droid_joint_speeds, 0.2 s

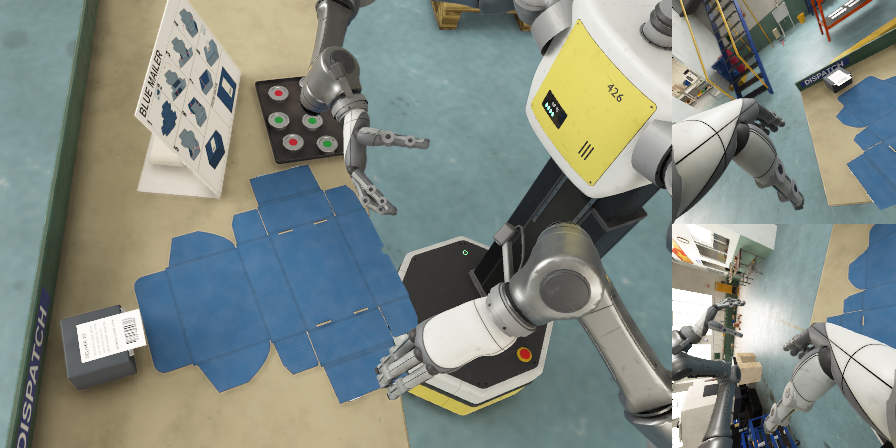R joints 52 57 -62 109 -38 36 -132, 481 9 386, -57 82 11, 62 51 -60, 104, tips 9 -10 133, 25 112 135, 7 113 135, -11 113 131. L joints 47 63 -19 128 60 -101 55, 600 309 405, 0 0 -100, -100 0 0, 104, tips 9 10 133, 25 -112 135, 7 -113 135, -11 -113 131. Torso joints 801. Base. Camera 891 475 1141, -29 -46 -84, -92 38 11

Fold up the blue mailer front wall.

[-0.48, -0.02, -0.18, -0.15, 1.38, -1.11, -0.33, 0.00, 0.000, 0.000, 0.000, 0.000, 0.000, 0.000, 0.000, 0.000, 0.000, 0.000, 0.000, 0.000, -0.02, 0.00, 0.00, 0.01, -0.01, 0.01, 0.00, 0.00, 0.000, 0.000, 0.000, 0.000, 0.000, 0.000, 0.000, 0.000, 0.000, 0.000, 0.000, 0.000, 0.006, 0.000, 0.000, 0.00]
